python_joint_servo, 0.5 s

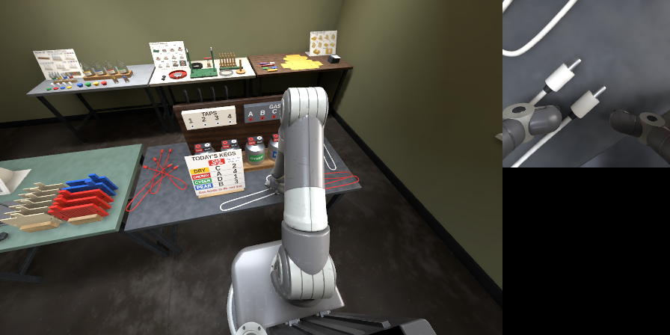R joints 10 44 -3 126 -138 7 -111, 510 -129 788, 21 -15 -97, -59 -80 0, 45, tips 0 -36 158, 30 124 157, 0 33 160, -30 125 157. Torso joints 803. Base. Camera 15 141 1667, 62 -12 -77, -19 -98 0
arm.servo_j([0.176, 0.776, -0.048, 2.203, -2.408, 0.118, -1.940])
arm.gripper.move(0.045)
arm.move_thumb(0.000, -0.036, 0.158)
arm.move_index(0.030, 0.124, 0.157)
arm.move_middle(0.000, 0.033, 0.160)
arm.move_ring(-0.030, 0.125, 0.157)
torso.move(0.803)
base.move(0.000, 0.000, 0.000)

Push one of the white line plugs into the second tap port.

arm.servo_j([0.211, 0.848, -0.019, 2.148, -2.432, 0.132, -1.950])
arm.gripper.move(0.046)
arm.move_thumb(0.000, -0.036, 0.157)
arm.move_index(0.030, 0.125, 0.156)
arm.move_middle(0.000, 0.034, 0.160)
arm.move_ring(-0.030, 0.125, 0.156)
